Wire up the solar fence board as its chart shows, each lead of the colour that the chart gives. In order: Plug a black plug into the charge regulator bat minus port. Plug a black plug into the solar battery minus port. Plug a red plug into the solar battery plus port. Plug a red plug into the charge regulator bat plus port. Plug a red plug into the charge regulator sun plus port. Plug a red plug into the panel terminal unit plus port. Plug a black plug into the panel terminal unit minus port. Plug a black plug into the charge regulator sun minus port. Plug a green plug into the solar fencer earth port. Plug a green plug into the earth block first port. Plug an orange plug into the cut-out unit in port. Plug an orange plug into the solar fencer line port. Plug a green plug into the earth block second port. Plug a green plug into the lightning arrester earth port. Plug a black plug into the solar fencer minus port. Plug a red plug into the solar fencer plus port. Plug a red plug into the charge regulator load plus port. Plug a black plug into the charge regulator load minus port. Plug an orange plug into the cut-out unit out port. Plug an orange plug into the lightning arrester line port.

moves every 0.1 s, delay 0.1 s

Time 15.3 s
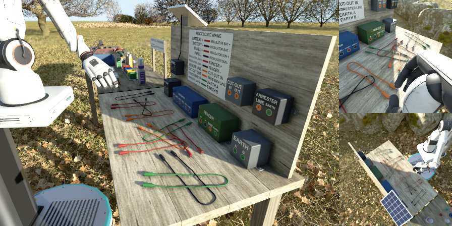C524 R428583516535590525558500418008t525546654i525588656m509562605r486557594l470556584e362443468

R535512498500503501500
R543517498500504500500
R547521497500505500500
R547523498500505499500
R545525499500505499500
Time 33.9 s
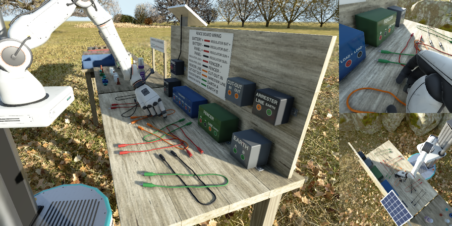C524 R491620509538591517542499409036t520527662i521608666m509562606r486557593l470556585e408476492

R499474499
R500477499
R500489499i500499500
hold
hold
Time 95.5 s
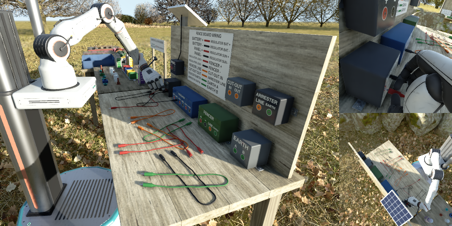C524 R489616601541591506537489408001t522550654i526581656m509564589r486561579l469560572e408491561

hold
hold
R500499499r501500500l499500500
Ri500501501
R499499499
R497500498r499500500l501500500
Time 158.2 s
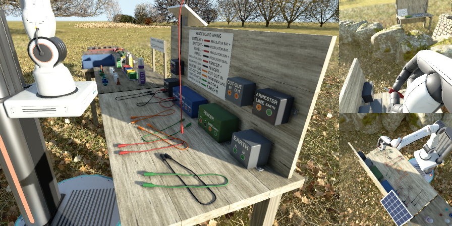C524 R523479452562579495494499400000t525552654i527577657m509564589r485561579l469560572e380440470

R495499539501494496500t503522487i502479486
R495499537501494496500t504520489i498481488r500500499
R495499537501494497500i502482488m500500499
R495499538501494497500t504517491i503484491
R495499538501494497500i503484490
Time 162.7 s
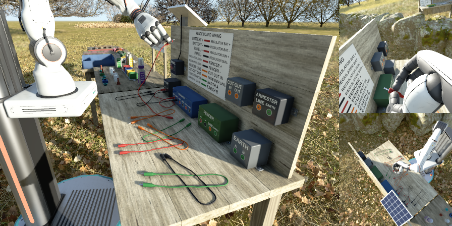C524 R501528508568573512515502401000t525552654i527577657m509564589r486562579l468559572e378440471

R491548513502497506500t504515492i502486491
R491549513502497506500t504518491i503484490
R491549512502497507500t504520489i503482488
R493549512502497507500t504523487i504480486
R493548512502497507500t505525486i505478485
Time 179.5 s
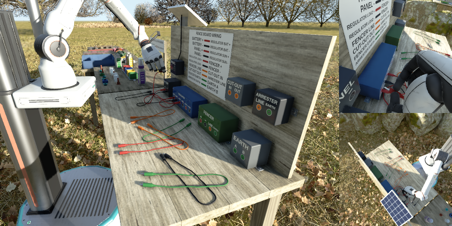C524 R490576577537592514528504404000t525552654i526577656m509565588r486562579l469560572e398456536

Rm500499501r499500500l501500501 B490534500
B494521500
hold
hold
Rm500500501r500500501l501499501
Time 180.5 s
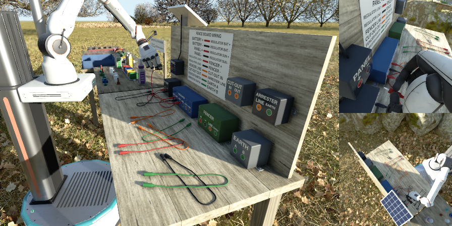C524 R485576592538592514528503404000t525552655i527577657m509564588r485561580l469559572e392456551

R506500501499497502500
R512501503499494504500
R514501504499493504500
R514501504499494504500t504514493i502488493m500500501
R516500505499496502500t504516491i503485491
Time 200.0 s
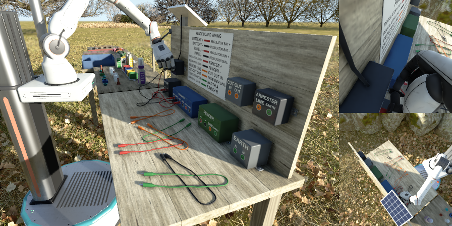C524 R505576588526593527531518407000t524553654i526578657m510564589r486561580l469560572e403459546

hold
hold
hold
R504498500
R505498501
R505497502
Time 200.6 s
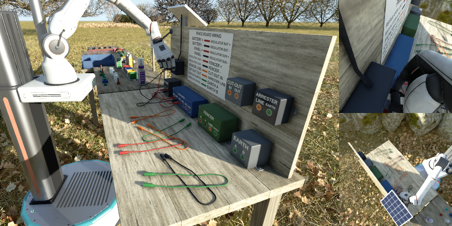C524 R506576588526593527531519407000t523553654i526578657m510564589r486561580l469560572e403460546

R505495503
R506498501
R507500500
R506499500
R505498501
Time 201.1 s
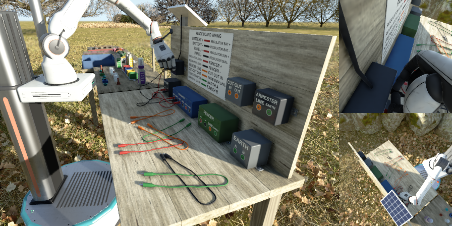C524 R506576589526593527531519407000t523553654i526578657m510564589r486561580l469560572e404460547

hold
Rt505524486
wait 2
R504498500
R502499500
R500499499
R498499498
R498499498
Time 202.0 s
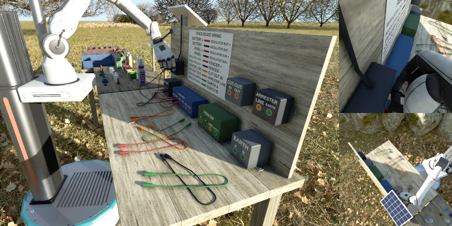C524 R506576589526592527531519407000t523553654i526578657m510564589r486561580l469560572e403460546

Rt504523487i504478485r500500499
Rt504518490i504482488m500501498r500501498l500500499
Rt503514493i503486492m500501497r499501497l500501498
Rt502513493i502487492m500500498r499501498
Rt502511495i502489494r499500500l501500500
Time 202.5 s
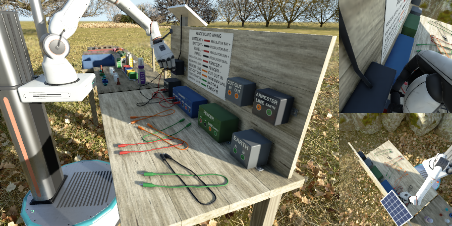C524 R506576588526593527531519407000t524553654i527578657m510565587r486562578l468560571e403459546

R501498500t502515492i501485491m500499502r500500501l501499501
R503498501t502511495i502489494m500500501
R505498501t502512494i501488493m500500501
Rt503515492i500485491l501500501
R503499501t504518491i502483490m500500501r500500501
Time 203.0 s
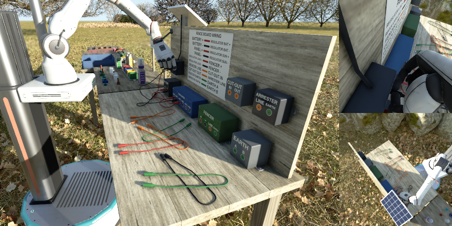C524 R507576588526593527531519407000t523553654i528578657m510564588r485562578l468560571e404460547

Rt505520489i503481488
Rt506522488i505479486
Rt503512495i502489494
R501499500t499500500i499500500m500500499r500500499l500500499
R500499500t500499500i500501500l500500499
R499500500t500498500i500502500l500500499
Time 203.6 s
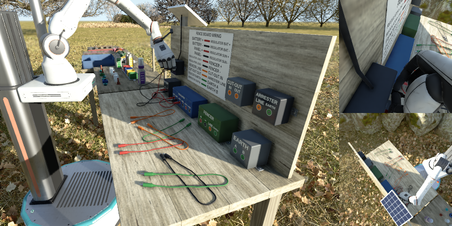C524 R507576589526592527531519407000t521552654i526579657m510564588r486562579l468560572e404460547

R499500499t501497500i500502500l500500501
Rt501497500i500503500l500500501
Rt501492500i498509499m500498507r500497504l500500504
Rt502495500i499508499m500499508r500497509l502497507
Ri499505500m499501510r500498506l502497509
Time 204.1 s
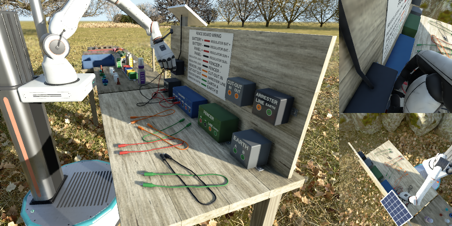C524 R507576589526593528531519407007t522546654i525586656m510563592r486560581l468559574e404460547

Rt501500500m499500509r500497505l501498505
R498499499t501501500m499499508r500499507
Ri500499500m500498506l501500502
R498499499m500500503
Rm500500502r500500502l501500502
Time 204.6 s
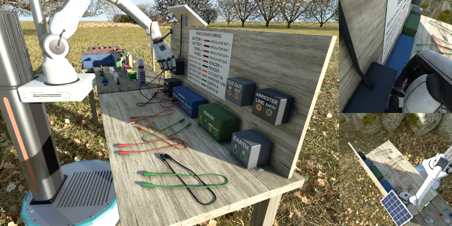C524 R507576589526593528531519407009t524545654i525589657m509561604r486557592l469557582e403460546

Rl500499502
hold
R498497498
R494490497l501500501
R489482496500499500500
R480479501498493501500
R471482508496486503500
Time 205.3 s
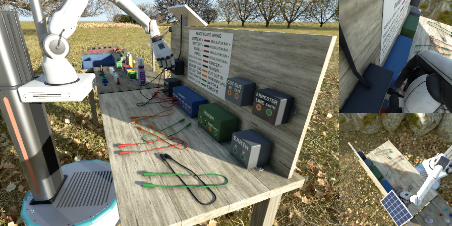C524 R504572588526592528532519407008t524545654i525589657m509561605r486557594l470556584e401457545

R463489516496483502500
R459497521496483500500
R456505524496484497500
R456512523498486495500
R456519520499487494500
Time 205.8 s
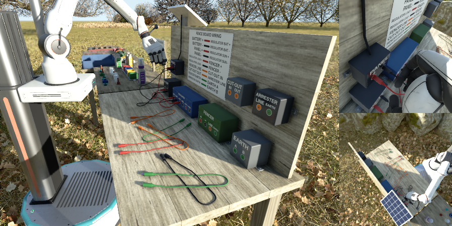C524 R484569598518595527557512419008t524545654i525589657m509561605r486557594l470556584e388450542

R456524517500487493500
R460531512501488492500
R467535505502490493500
R478533500502493495500
R489523496502496497500
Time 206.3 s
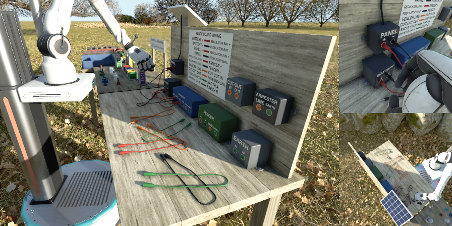C524 R463583607525592530575501434008t524545654i525589657m509561605r486557594l470556584e381450546

R496512496
R499503498501499500500
hold
R500499498
R500499497
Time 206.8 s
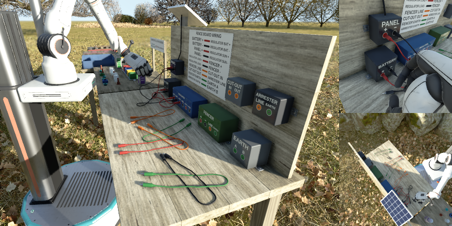C524 R460590606526591533578500438008t524545654i525589657m509561605r486557594l470556584e382451549

R500501492500498499500
R501503486500496498500
R503506478500493498500
R505508474500492498500
R507510474500492498500
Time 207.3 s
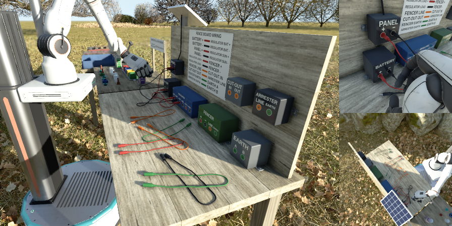C524 R461591601526590534582498443008t524545654i525589657m509561605r486557594l470556584e382450547

R508511476500492498500
R509512479500492498500
R510513481500492499500
R512516484500492500500
R515517487500491500500
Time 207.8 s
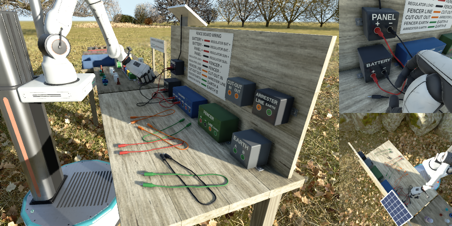C524 R466598589522590538590496457008t524545654i525589657m509561605r486557594l470556584e389451543

R517521494500490501500
R518524500500490502500
R513521505500491503500
R508516507499492502500
R504507505
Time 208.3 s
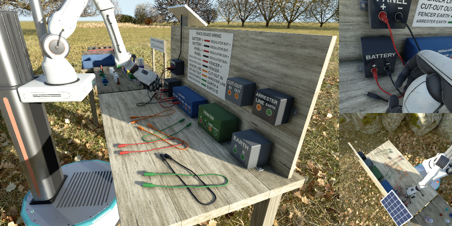C524 R473610587512590541597500474008t524545654i525589657m509561605r486557594l470556584e403458544

R501501501500499500500
hold
hold
hold
R499499499
R500501505500502500500
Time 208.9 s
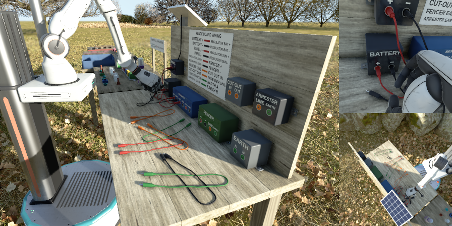C524 R475612589509591541598500478008t524545654i525589657m509561605r486557594l470556584e405460544

R502506517500504500500
R503512526500507500500
R502518529500509500500
R501519523500508500500
R500518511
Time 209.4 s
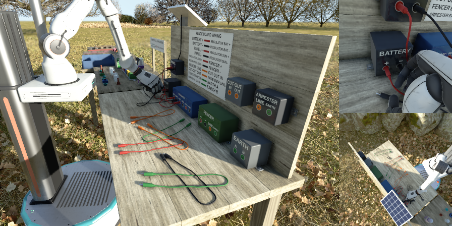C524 R476618599513591540595500469008t524545654i525589657m509561605r486557594l470556584e406465554

R499514502i500499500
R499512501
R499511501
hold
hold
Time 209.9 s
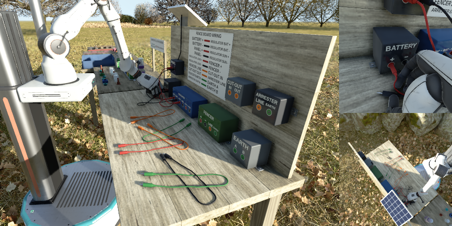C524 R477622601517591538593497465008t524545654i525587656m509562606r486557594l470556584e407470559

Ri499501501
hold
Ri499502501
Ri499502501
R499506499
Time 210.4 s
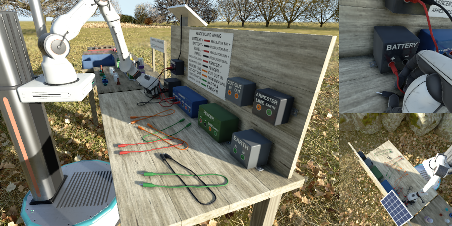C524 R477623601518591537593496465008t524546654i525588656m509562606r486557594l470556584e407471560

hold
hold
hold
hold
hold
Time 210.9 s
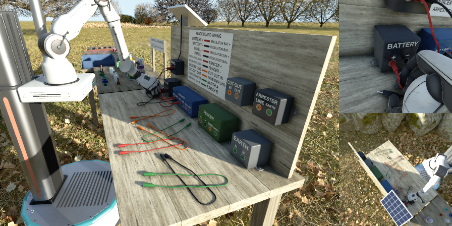C524 R476623602517591538594497465008t524546654i525588657m509562606r486557594l470556584e407471560

hold
hold
R501500497
R501496497
R498496498
R494498500i500501500
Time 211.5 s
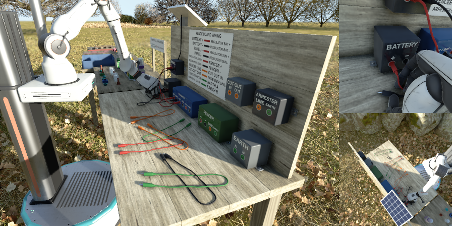C524 R476622601516591538594498465008t524546654i525589657m509561605r486557594l470556584e407470559

R488500503i500499499
R484502505
R480502506
R478501505
R477500506i500498500
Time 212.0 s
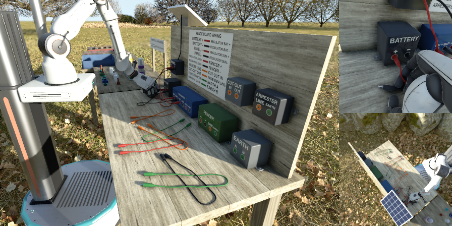C524 R468623604515591539594500465009t524545654i525589656m509562605r486557594l470556584e404469561

R478500507
R486497503
R498493499
R505491498i501497499
R507490497
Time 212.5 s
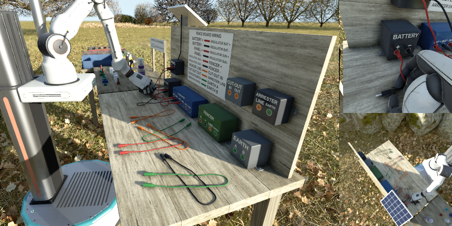C524 R462622606514591539594500465008t524545654i525588657m509561605r486557594l470556584e399468563

R513490494
R519490492
R519488492i499500500
R512484493
R501481490
